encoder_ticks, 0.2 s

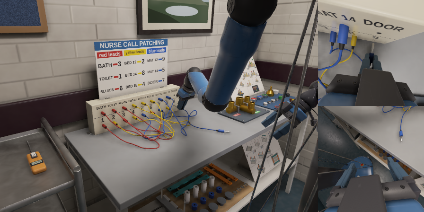R joints -24 -17 129 40 -94 -62, 284 34 882, -6 68 -73, 100 9 0, 94. L joints 15 24 78 -12 -82 31, 625 407 830, 28 29 -92, 72 -69 0, 13. Torso joints 656. Base. Camera -560 358 1269, 93 14 -35, 15 -99 0
1773,1857,3510,2506,982,1345,94,2214,2321,2937,1908,1118,2402,13,656,0,0,2048

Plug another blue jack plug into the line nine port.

1773,1856,3511,2506,982,1345,94,2219,2331,2922,1909,1123,2399,0,656,0,0,2048
